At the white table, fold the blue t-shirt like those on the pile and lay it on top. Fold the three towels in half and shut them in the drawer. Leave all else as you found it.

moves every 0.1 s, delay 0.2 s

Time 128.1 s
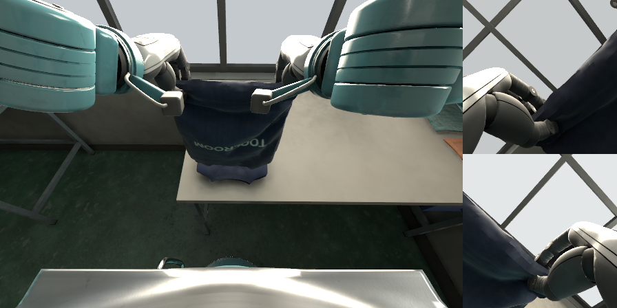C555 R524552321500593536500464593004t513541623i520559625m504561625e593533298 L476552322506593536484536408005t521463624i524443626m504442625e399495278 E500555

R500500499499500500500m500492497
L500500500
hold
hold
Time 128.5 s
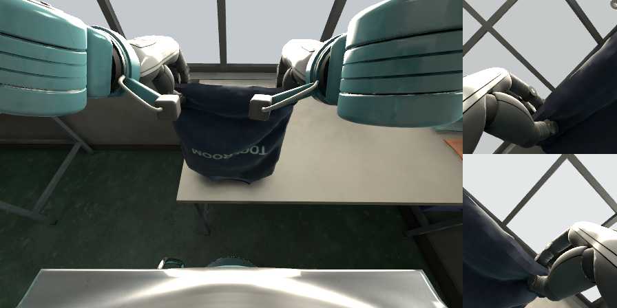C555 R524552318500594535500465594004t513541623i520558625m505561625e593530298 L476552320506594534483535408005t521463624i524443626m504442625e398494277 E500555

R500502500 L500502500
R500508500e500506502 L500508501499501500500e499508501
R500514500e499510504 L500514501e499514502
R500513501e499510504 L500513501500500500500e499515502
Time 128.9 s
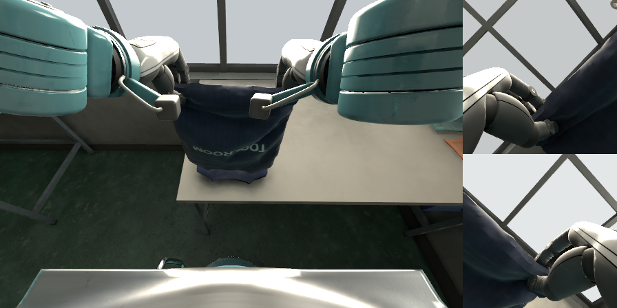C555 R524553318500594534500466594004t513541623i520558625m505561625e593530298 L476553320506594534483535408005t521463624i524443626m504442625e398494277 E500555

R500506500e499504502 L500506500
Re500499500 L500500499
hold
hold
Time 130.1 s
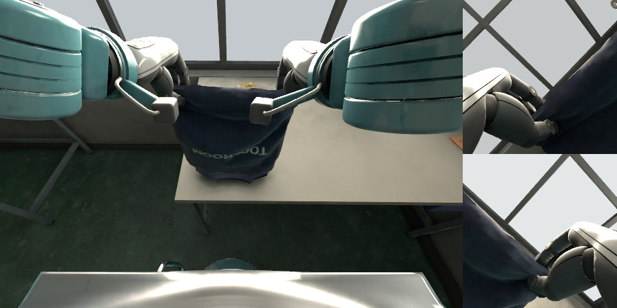C555 R524552316500594534500466594004t513541623i520558625m505561625e593528297 L476552319506594533483534408005t521463624i524443626m504442625e398494276 E500555

hold
hold
hold
hold
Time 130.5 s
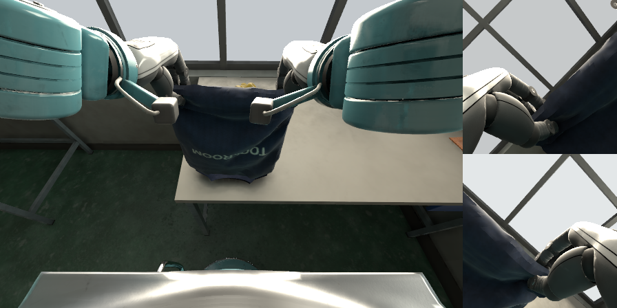C555 R524552316500594534500466594004t513541623i520558625m505561625e593528297 L476552319506594533483534408005t521463624i524443626m504442625e398494276 E500555

hold
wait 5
R500505501498500500500 L500505500498500501500
R500510502496500500500e503499498 L500510501496500501500
R500515503495500500500e506497497 L500516503495500501500
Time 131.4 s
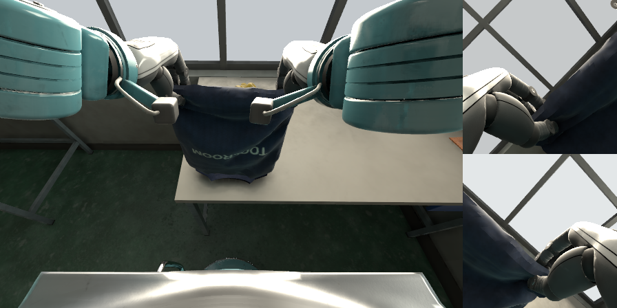C555 R524552316500594534500466594004t513541623i520558625m505561625e593528297 L476552319506594533483534408005t521463624i524443626m504442625e398494276 E500555

R500518504495500500500e506495496 L500519504496500501500
R500520506e506495496 L500520506
R501519509e507495496 L501520508499501500500
R501518511e505499497 L501518511
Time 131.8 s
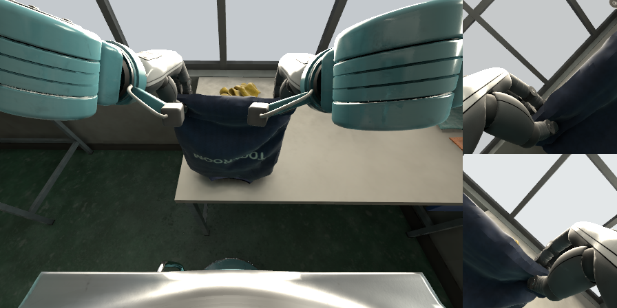C555 R524558317500596528500472596004t513540623i520558625m505561625e595527296 L476558320505596528483528406005t521463624i524443626m504442625e399496279 E500555

R501517513e504502498 L500517513
R501515514 L500515514
R501514515501500500500 L501515515501500500500
R501513517 L501514517
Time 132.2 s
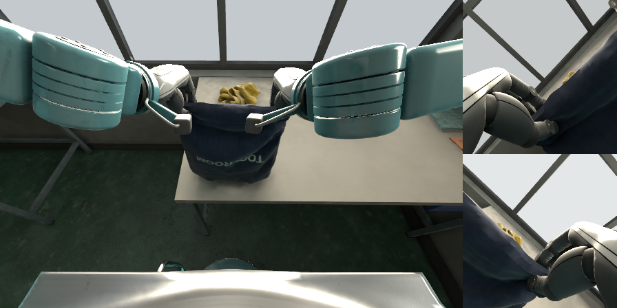C555 R524566322500596527500473596004t513540623i520558625m505561625e597526295 L476566324505596527482527406005t521463624i524443626m504443625e400501283 E500555

R501513518501500500500 L501513518501500500500
R501512517 L500512517
R501513517 L500512517e504507506
R501512518 L501511518e504506506
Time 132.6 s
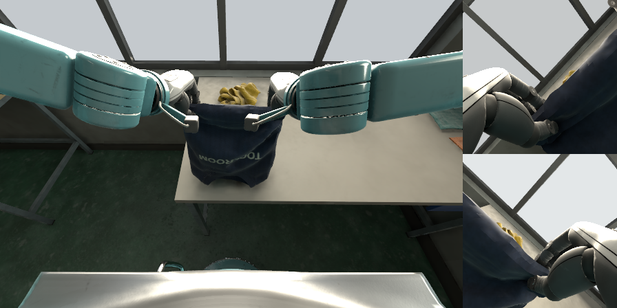C555 R525572329501596528500472596004t513540623i520558625m505561625e598530295 L476572331505596528482528406005t521463624i524443626m504443625e401506287 E500555

R501511518 L501511518e503508506
R501511518e501512500 L501511519e504508506
R501510518499500501500e500511500 L501511518499500500500
R501508515 L501508514
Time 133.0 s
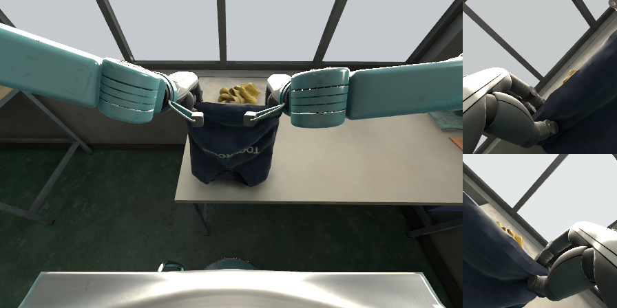C555 R525578337501596528500472596004t513540623i520558625m505561625e598534295 L477577339505596528482528406005t521463624i524443626m504443625e403510290 E500555

R501505510 L500505510
R500503504 L500502505
hold
hold
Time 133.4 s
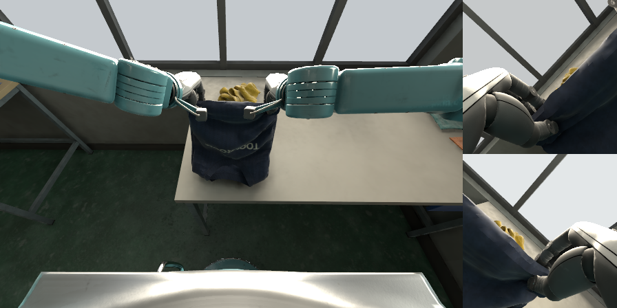C555 R526581343500596527500473596004t513540623i520558625m505561625e598537295 L477581345505596527482527406005t521463624i524443626m504443625e405512292 E500555

hold
hold
R500502504 L500502504
R500504509 L500504509
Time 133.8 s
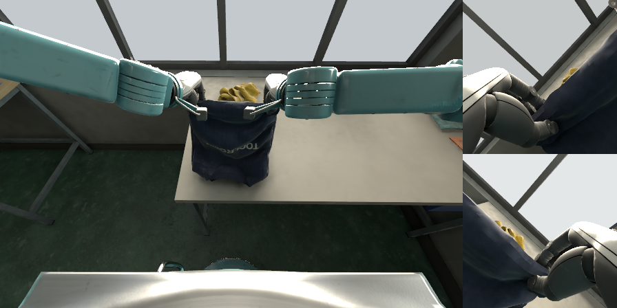C555 R526581343500596528500472596004t513540623i520558625m505561625e598537295 L477581345505596527482528406005t521463624i524443626m504443625e405512292 E500555

R500507513 L500507513
R501509516 L501509515
R501509517 L501509517
R501509517 L500509517e506506505
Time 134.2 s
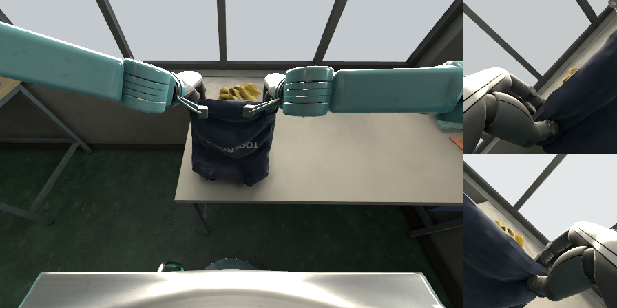C555 R526583346500596527500473596004t513540623i520558625m505561625e598538295 L477583349505596527482528406005t521463624i524443626m504443625e406514293 E500555

R501509517 L500509517e507505505
R501509516 L501509516500500499500e507505505
R500507513 L501507513e505505504
R500504509 L500504509e503505503
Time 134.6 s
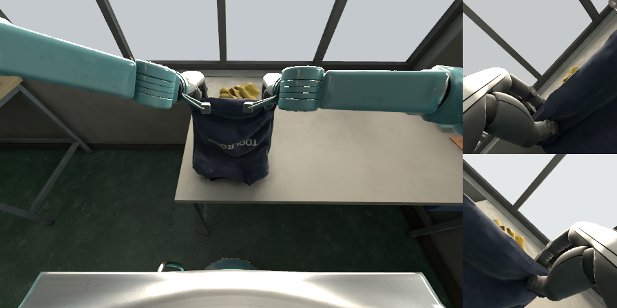C555 R526587354500596527500473596004t513540623i520558625m505561625e597541296 L477587356505596527482527406005t521463624i524443626m504443625e408517296 E500555

R500502504 L500503504
L500501502
hold
hold
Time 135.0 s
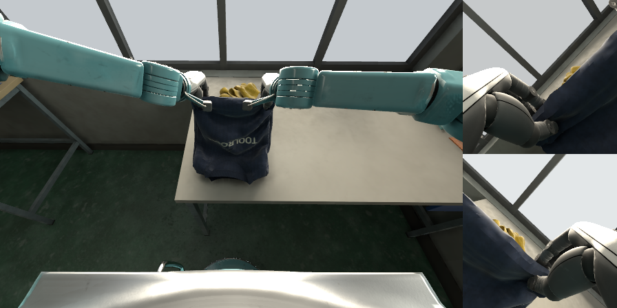C555 R526589358500596527500473596004t513540623i520558625m505561625e595542297 L478590360505596527482527405005t521463624i524443626m504443625e410519297 E500555

hold
R500502500e500510500 L500502500e494513501
R500509501e500538499 L501509500e484545502
R500519501e498564497 L500519500e479574502
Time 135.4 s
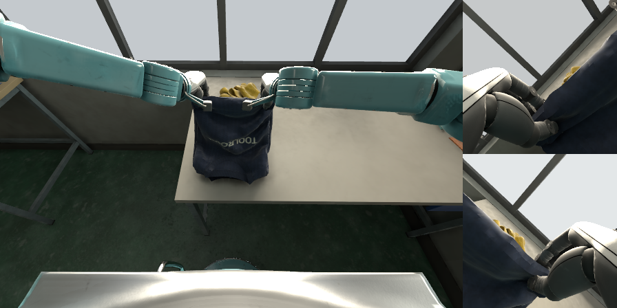C555 R526589358500596528500472596004t513540623i520558625m505561625e595542297 L478589360505596527482528406005t521463624i524443626m504443625e410519297 E500555

R500525501e495573495 L498525501499500500500e483584500
R500525500e491570494 L499525501e490582498
R501522499e488565494 L500521500e497576497
R501516500e486559495 L500515500501500500500e501569497
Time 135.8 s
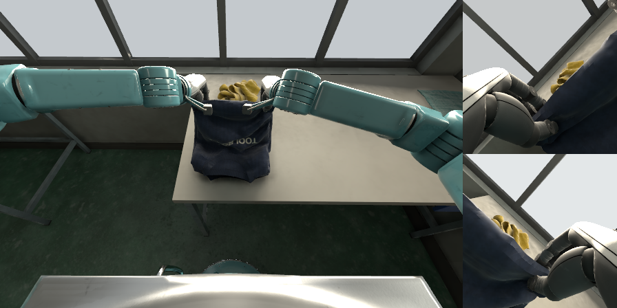C555 R526591356500596527500473596004t513540623i520558625m505561625e595557292 L478591358505596526482526405005t521463624i524443626m504443625e403538295 E500555

Re483546494 L500506500e506555495
R500500500e487525495 L499500500501500500500e506531495
hold
hold
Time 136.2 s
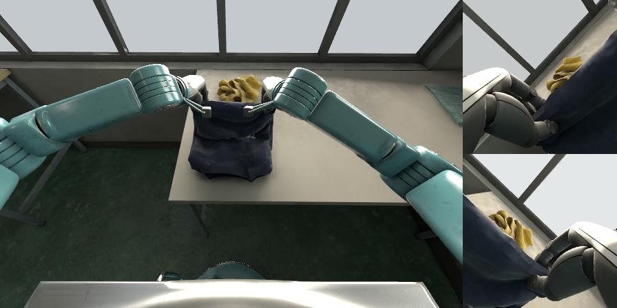C555 R526589352500596527500473596004t513540623i520558625m505561625e589575287 L478589354505596526482527405005t521463624i524443626m504443625e403560290 E500555

R500502500
hold
hold
R500502503 L501501503
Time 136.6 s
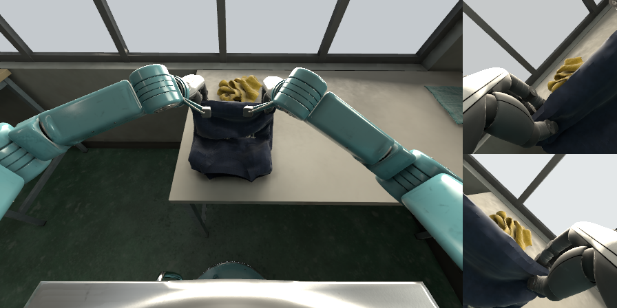C555 R526589353500596527500473596004t513540623i520558625m505561625e588577286 L477589355505596527482527405005t521463624i524443626m504443625e404562290 E500555

R501505509 L501504509
R501508515500500499500 L501508515
R500511519 L501511519
R500513521 L501513521
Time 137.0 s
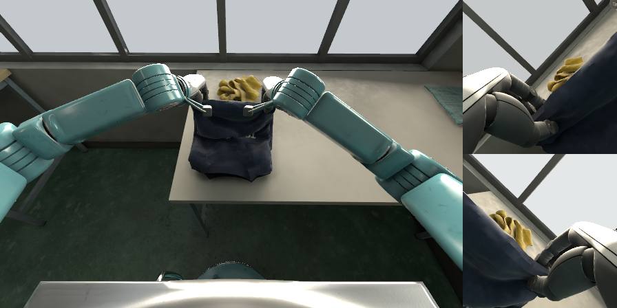C555 R526590355500596527500473596004t513540623i520558625m505561625e588577286 L478590357505596527482527405005t521463624i524443626m504443625e405563290 E500555

R501514521 L501514521
R501514520 L501514520
R501514520 L501514520
R501515520 L501515519
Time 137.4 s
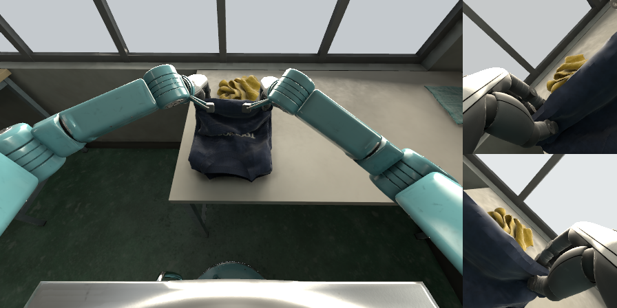C555 R527596364501596527500473596004t513540623i520558625m505561625e585577287 L478596366505596527482527405005t521463624i524443626m504443625e408564292 E500555

R501516519499500500500 L501516519500500500500
R501516518 L501516519499500500500
R501516518498500500500 L501517519498500500500
R501517518498500500500 L501517518498500500500e515498506
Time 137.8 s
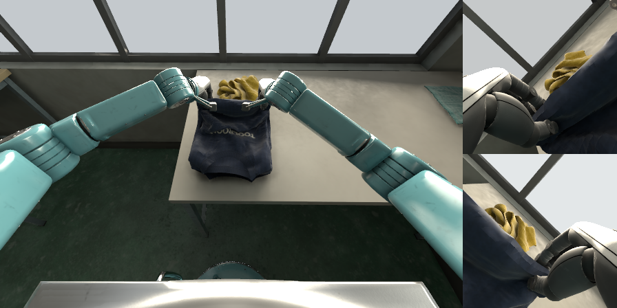C555 R527603372501596526500474597004t513540623i520558625m505561625e582577288 L479602375505596526482527405005t521463624i524443626m504443625e413566293 E500555

R501518518498500500500 L501517518498500501500
R501519517498501501500 L501517518498500501500
R501519517497500500500 L501519517498500500500
R500518517497500500500 L501518516497500500500
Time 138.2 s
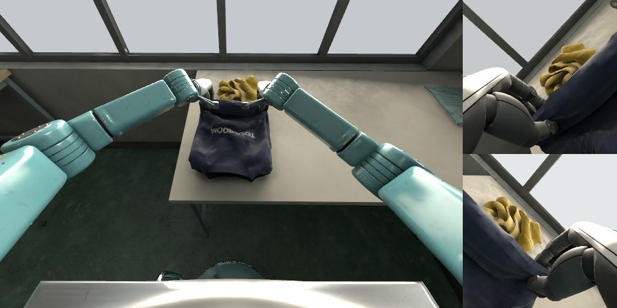C555 R527610380501597523500477597004t513540623i520558625m505561625e577577291 L479610382504597523482523404005t521463624i524443626m504443625e420566296 E500555

R500518517497500500500 L501519516497500501500
R501516514 L501516514498500501500
R501511510499500500500 L500511510498500500500
R500506505499500500500 L500506506
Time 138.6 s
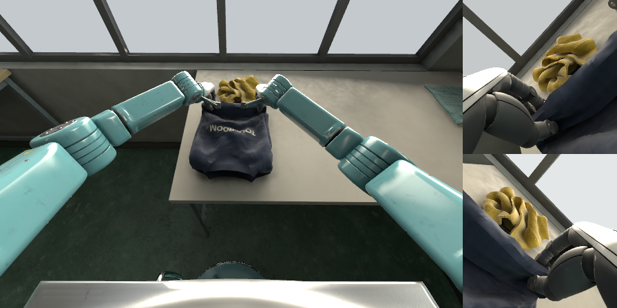C555 R528619387501598518500482598004t513540623i520558625m505561625e570575293 L480618389503598518482519403005t521463624i524443626m504443625e430566298 E500555

hold
hold
hold
hold
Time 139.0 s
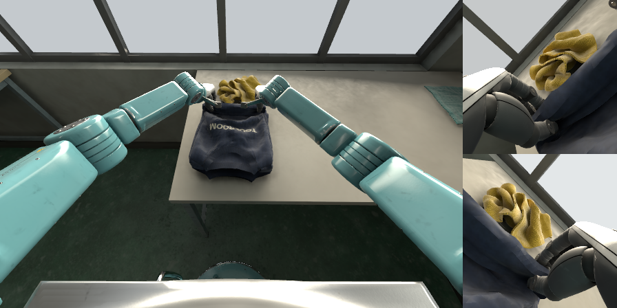C555 R528621389501598517500483598004t513540623i520558625m505561625e566574294 L480621391504598517482517403005t521463624i524443626m504443625e435565299 E500555

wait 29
R501503502 L499503502
R501506504500500501500 L499505503
R501506505 L500506504500501501500
R501505505 L499506504
R500504503 L500504503
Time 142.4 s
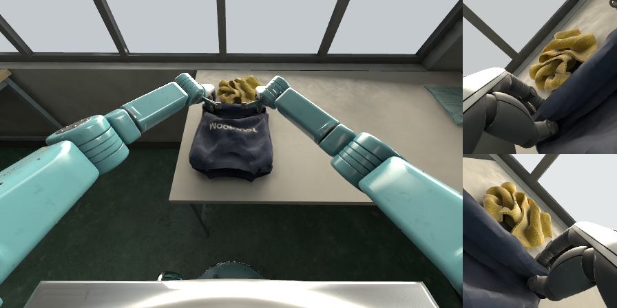C555 R528622390500598517500483598004t513540623i520558625m505561625e565573294 L479622392504598517482517403005t521463624i524443626m504443625e436565299 E500555

hold
L499501500
hold
hold
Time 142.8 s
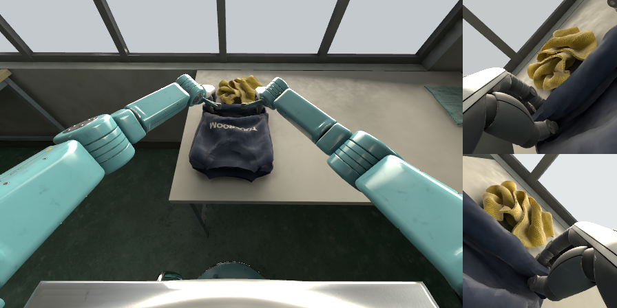C555 R528623391500598517500483598004t513540623i520559625m505561625e563573295 L479623393503599517481517403005t521463624i524443626m504443625e439565299 E500555

hold
hold
R501500501 L500501501
hold
hold
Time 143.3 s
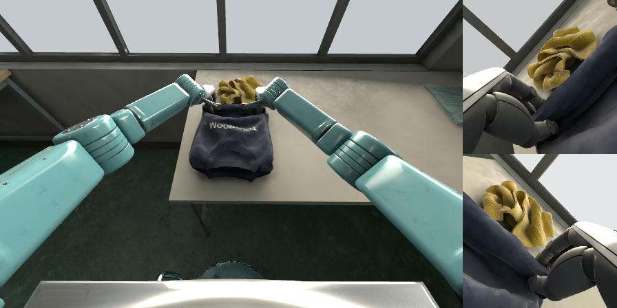C555 R528623391500598517500483598004t513540623i520559625m505561625e563573295 L479623393503598517481517403005t521463624i524443626m504443625e439565299 E500555

hold
R500501500
hold
Rt504517493i500489496m500496498 Lt497481492i496512494m500503498
R499500500t503498499i501503499m500505499 L501500501500499499500t495499498i498497499m500492500
R499500501t502480501i501516500m500514500 Lt495517501i499483500m500483501
Rt502475501i500519500m500515500 L500500501t495522501i499481500
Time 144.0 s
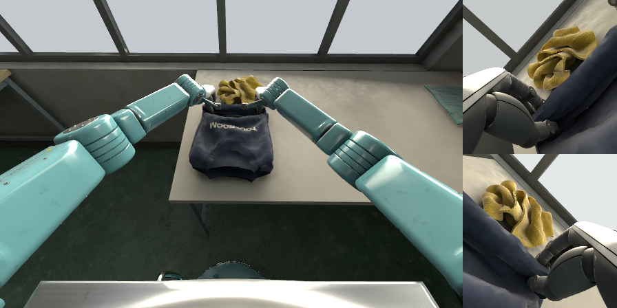C555 R528623391500598517500483598005t513540623i521559625m504562625e563573295 L479623393503598517482517403006t520463624i523442626m504442625e439565299 E500555

R500499502501500500500t501474501i500517501m500513501 L500500502502500500500t496523500i499482499m500486500
R500499504503500500500i500507500m500506500 L501499504504500500500t498517499i499491500m500493500
R500499506505500500500t500490499m500502500 L500500505504500499500t499512499i500498500
R500500506505500500500i500499500 L500499506504500499500t499507499
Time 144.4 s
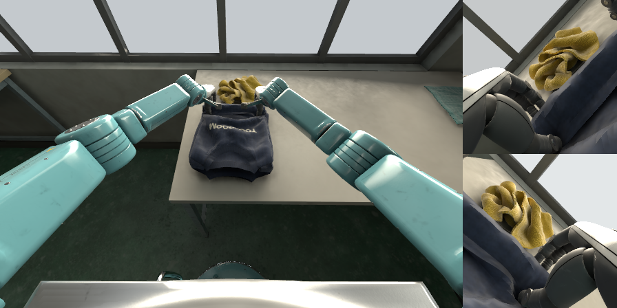C555 R528623392500598518501482598046t515517624i521578625m504577625e563573295 L479623394504598519482519403046t515484624i521422625m504424625e440565299 E500555

R500499507505500500500 L500499507505500499500i500502500
R500498507505500500500t500499500 L501498508505501499500t499500500
R500498508505500500500t500501501 L500498508504500499500t500498501
R501499508504500500500t500503501 L500498508505500499500t500496501
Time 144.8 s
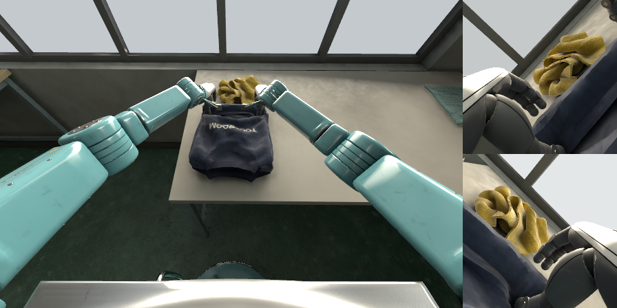C555 R528623395500597526500474597053t515510623i521578625m504578625e562573295 L480623397505597525483526405055t514492623i521422625m504422625e441566299 E500555

R500498507504500500500t500504501 L500498508505500499500t500495501
R500498507505500500500t500505500 L500498507505500500500t501494500
R500499505t500504500 L500498505t501495500
Rt500504500 Lt501496500
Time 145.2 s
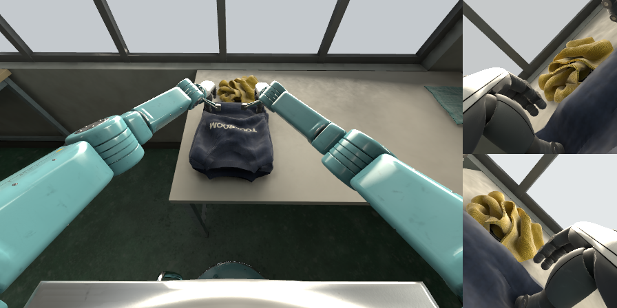C555 R528622398500595532500468595051t515512624i521578625m504578625e560572295 L480622401506595532483532407051t514488624i521422625m504422625e444566299 E500555

L500500501t500498500
R500500500
Rt499502500
hold
